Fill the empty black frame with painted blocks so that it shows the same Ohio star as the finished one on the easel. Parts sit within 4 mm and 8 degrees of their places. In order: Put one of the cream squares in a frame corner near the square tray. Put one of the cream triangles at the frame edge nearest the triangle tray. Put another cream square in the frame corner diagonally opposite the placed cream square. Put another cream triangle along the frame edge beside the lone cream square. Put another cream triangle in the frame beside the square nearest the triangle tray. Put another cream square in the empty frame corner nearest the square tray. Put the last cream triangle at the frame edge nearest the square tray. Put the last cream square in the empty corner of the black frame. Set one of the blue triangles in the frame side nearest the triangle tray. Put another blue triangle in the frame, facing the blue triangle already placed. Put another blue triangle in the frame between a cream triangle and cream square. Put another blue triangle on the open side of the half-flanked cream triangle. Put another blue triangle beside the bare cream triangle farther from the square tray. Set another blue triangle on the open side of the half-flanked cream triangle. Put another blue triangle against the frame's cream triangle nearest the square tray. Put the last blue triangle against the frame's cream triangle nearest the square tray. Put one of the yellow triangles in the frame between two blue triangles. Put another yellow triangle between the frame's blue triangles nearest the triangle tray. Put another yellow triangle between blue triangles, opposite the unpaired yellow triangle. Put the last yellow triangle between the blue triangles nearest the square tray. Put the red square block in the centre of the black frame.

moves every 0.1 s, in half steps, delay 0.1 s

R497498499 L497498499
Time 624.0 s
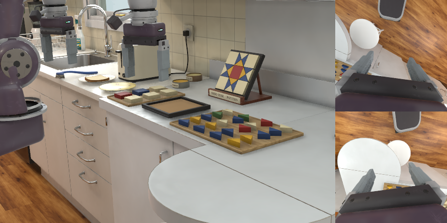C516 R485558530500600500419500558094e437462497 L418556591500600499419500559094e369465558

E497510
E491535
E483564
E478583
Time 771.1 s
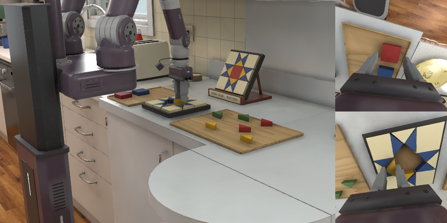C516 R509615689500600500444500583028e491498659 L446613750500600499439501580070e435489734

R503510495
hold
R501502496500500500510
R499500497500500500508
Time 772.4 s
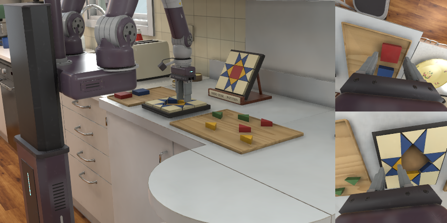C516 R513611682500600500436500577041e493493653 L446613750501600499439501580070e435489734

R545484410500460500500
R552492395500456500500
R555498385498452499500
R556500383498450499500
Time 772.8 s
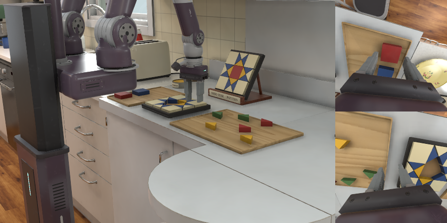C516 R524609662500600501415500553041e500490641 L446613750501600499439501580070e435489734

R556500383498448499500
R557500381498450499500
R557498381497450498500
R559498383497450498500
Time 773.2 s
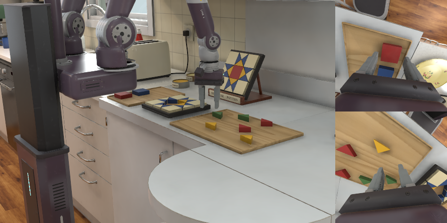C516 R536609637500600501402500519041e508489626 L446613750501600499439501580070e435489734

R559500383498448499500
R557500381498448499500
R556500383498450496500
R553500391497454498500
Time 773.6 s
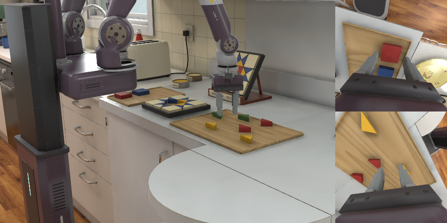C516 R548609613501600502402501482041e514491610 L446613750500600499439501580070e435489734

R549500400497458498500
R540506416498464499500
R531512434498472499500
R521518456498480499500
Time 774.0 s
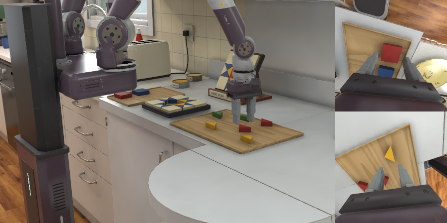C516 R557611596500600501410501457041e518496600 L446613750500600499439501580070e435489734

R514518473497488498500
R506512487
R501506496
hold
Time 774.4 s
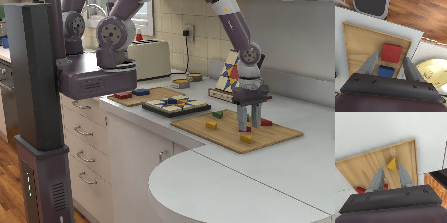C516 R559614592501600500412501452041e520499598 L446613750500600499439501580070e435489734

hold
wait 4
R497498501
R496498502
hold
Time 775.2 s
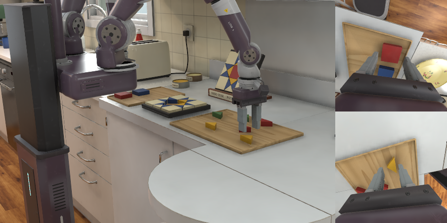C516 R559614592501600500412501452041e520499598 L446613750500600499439501580070e435489734

hold
hold
R498510499
R498522499
R498524499
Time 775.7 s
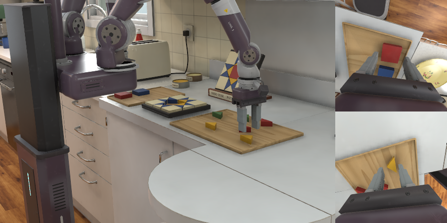C516 R559616592501600500412501452041e521501598 L446613750500600499439501580070e435489734

R498518499501500498500
R497514501
R497508501
R498502499
